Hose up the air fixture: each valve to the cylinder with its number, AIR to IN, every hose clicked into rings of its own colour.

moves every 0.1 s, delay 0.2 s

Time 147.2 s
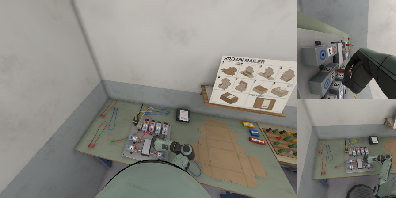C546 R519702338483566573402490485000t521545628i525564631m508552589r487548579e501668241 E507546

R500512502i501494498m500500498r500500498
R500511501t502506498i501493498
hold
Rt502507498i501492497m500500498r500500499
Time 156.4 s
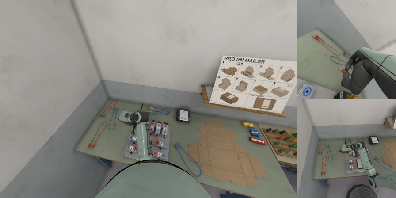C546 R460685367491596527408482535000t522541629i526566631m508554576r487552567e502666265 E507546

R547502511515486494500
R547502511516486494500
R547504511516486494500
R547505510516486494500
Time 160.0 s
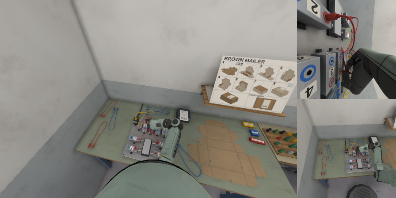C546 R510703378478565572404498472000t522541629i525566632m508554577r487552568e516664270 E507546

Rm500500501r500499501
Rm500500502
Rr500500501
hold
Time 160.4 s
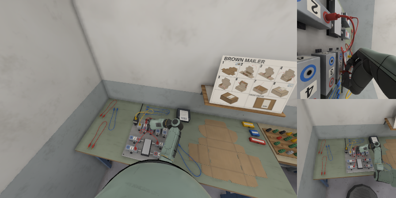C546 R510703378478565572404498472000t522541629i525566632m508554576r487551568e516664271 E507546

Rm500500501r500500501
R500500499t501509497i501491495
Rt501513494i502487492
R500501499t502513494m500500499r500500499
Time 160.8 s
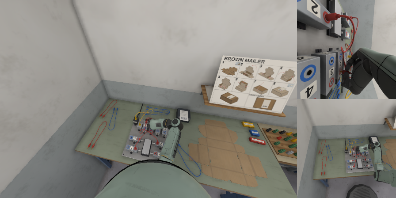C546 R510703378478565572404498472000t522541629i525566632m508554578r487551569e516664271 E507546

R500501499i503486492m500500498
R500502499t502514493i503485491
R500504500t503517491i504483489r500501499
R501505500t503519490i504481487
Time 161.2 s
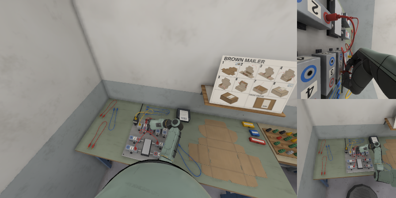C546 R510703378478565572404498472000t521541629i524567632m508554578r487551569e516664270 E507546

R501504500t504522488i504478485
R500503500t504524487i505476483
Rt505526485i506474481m500500499
Rt505526484i506473480
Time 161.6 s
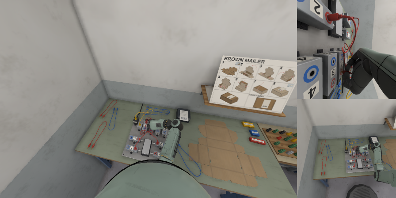C546 R510704378478565572404498472000t521542629i524567633m508554576r487552568e516664270 E507546

hold
R500502499
hold
hold
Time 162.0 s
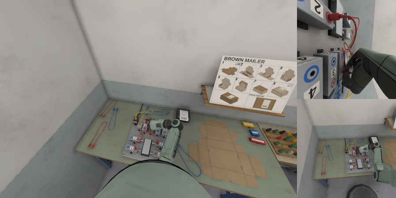C546 R510705378478565572404498472000t521543629i524567634m508554576r487552568e516664270 E507546

hold
R500500500t505525485i506474481m500500501
Rt503517491i504483487m500499504r500498503
R500499500t502504497i501498494m500500508r500497508
R500498500t501496500i499507497m500499512r500499508
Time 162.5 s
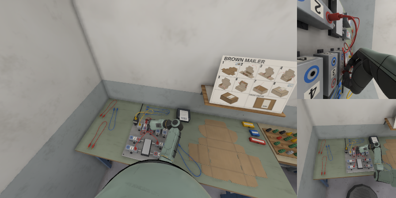C546 R510705378478565572404498472000t521543629i524567634m508554576r487552568e516664270 E507546

R499493501t501495500i499508498r500499507
R499488503t500494500i499508499m500500506r500499505
R499487505t500497500i500503500
R499488506t500499500
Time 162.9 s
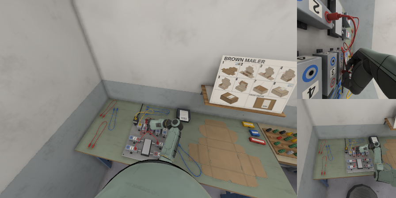C546 R510703378478566572404498472004t522540629i524573631m508552588r487550577e516664270 E507546

R499493504t500501500i500499500
Ri500499500
hold
hold
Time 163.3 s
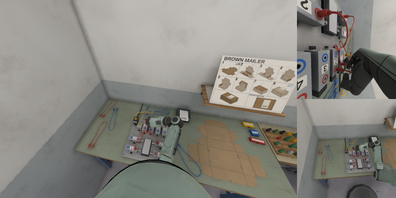C546 R510699380478566572404498472008t522537629i524576630m508553590r487548580e516664272 E507546

Rt500502500i500497500
R501501500t500503500i500495500
R500502500t500503500
Rt500503500i501495500
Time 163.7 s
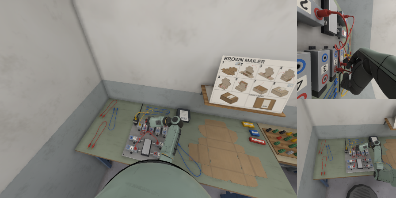C546 R510699380478565572404498472007t522538628i524575630m508553590r487548580e516664272 E507546

R500501500t500503500i501495500
R500501500t500503500i501495500
R500502500t500504500i500495500
R500502500t500504500i500495500
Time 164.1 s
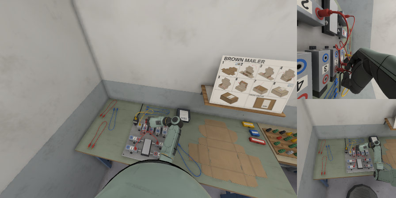C546 R510699380478565572404498472000t522542629i525568631m508553590r487548580e516664272 E507546

R500504500t500504500i499500500
R500506500t500504500i500501500
R500508501t501505500
R500510501t501499500
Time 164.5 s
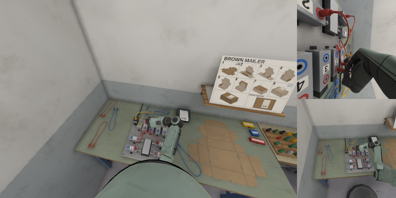C546 R510700380478565572404498472000t522545629i525564631m508553590r487548580e516664272 E507546

R500511501t503507496i502490495m500500498r500500498
R500510500t505517490i504481488m500499496r500500496
R499508500t506524485i505476483
Ri505477484m500500496r500500496
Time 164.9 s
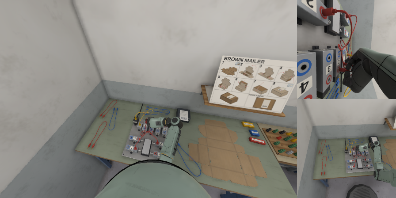C546 R510702381478565572404498472000t520546628i525567631m508553589r487549579e516664273 E507546

Rm500500496r500500497
Rm500500496r500500497
Rm500500496r500501497
R500506498t507521487i505478485
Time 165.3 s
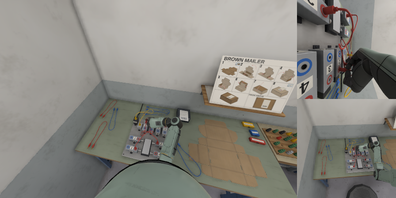C546 R510703381477565572404498472000t519548627i525565630m508552584r487549574e516663273 E507546

R500503499t505514492i503486490m500500501r500500501
R500501500t504498500i500501497m500500506r500499505
R500500500t503487502i498512500r500499507
R499499499t503485503i498514501m499500507r500500506
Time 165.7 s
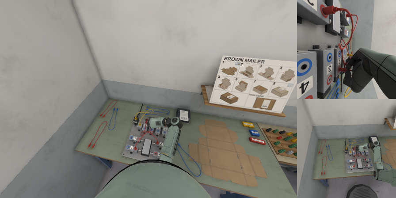C546 R510703381477565572404498472000t519548627i525565630m508552581r487549572e516663273 E507546

R499497499t501486502i498512502m499500503
R500495499t500495500i499504501m500500503
R502489497t500500499
R503481493i500499500
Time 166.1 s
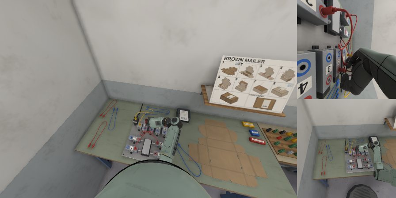C546 R509702380478566572404498472013t523533629i523579630m508552589r487549579e516664273 E507546

R502471487499501500500t500501500
R499466486498504501500
R487472495494511504500
R475481506490517506500
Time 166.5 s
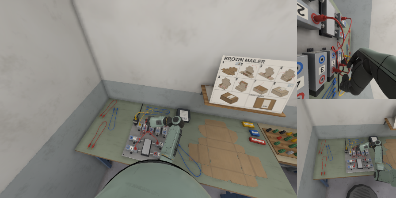C546 R510693377478566572404498473014t523533628i523580631m508552590r487549579e516664270 E507546

R470486513488520507500
R469487515489521507500
R469487514490521507500
R470488513490521508500
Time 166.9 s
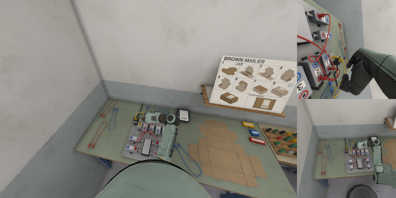C546 R502684378489574566401488497013t523533629i523579631m508552590r487549579e512665267 E507546

R471489513491520508500
R470489513492520508500
R471490513492520508500
R472490512493519508500
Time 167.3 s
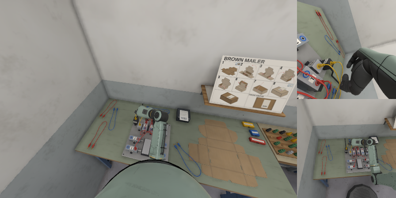C546 R489679384500584555407480531013t523533629i523579631m508552590r487549579e507666268 E507546

R472490512494519508500
R472491511494520508500
R472491511494520508500
R472491511494520509500
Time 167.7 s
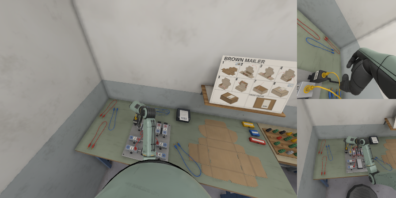C546 R477675388505590543424475560013t523533629i523579631m508552590r487549579e503665271 E507546

R472492511494520509500
R472492511495520509500
R471492510495521509500
R470492510495522509500
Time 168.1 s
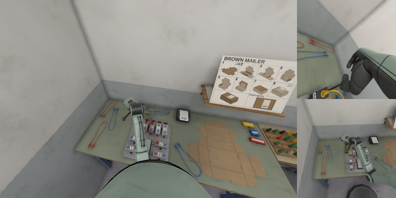C546 R464671393505595532450475582013t523533629i523579631m508552590r487549579e497663277 E507546

R469491510496522509500
R469492509496523509500
R470492509496523509500
R470492508496523509500
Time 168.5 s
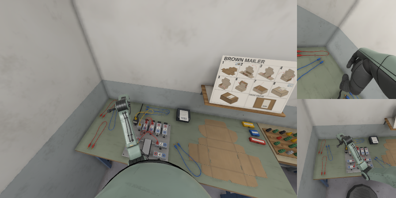C546 R451668397501597524483477596013t523533629i523579631m508552590r487549579e488659284 E507546

R470493507497523509500
R470493507497523508500
R470492507497524508500
R470492506498524508500
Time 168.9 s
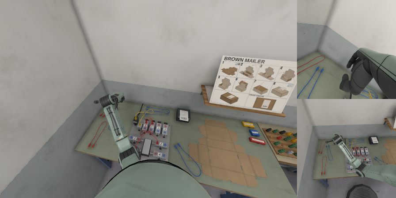C546 R437665400494598519521483596013t523533629i523579631m508552590r487549579e476652293 E507546

R470493505498523508500
R471493504498523508500
R475493503498521507500
R479494502499517506500
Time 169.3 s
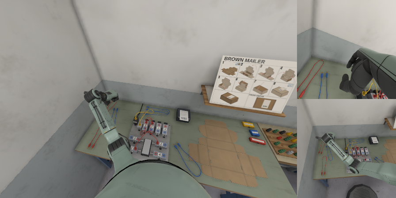C546 R423662403489598518556492582013t523533629i523579631m508552590r487549579e463641301 E507546

R486495502500513505500
R490496500500509503500
R495497500499505501500
hold
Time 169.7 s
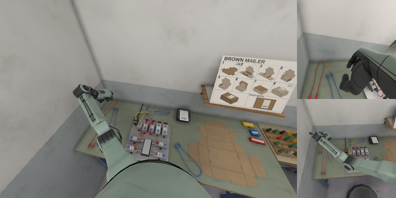C546 R414659404485597520577499564013t523533629i523579631m508552590r487549579e454630306 E507546

R501500500
hold
B501500500
R500500500 B509500500
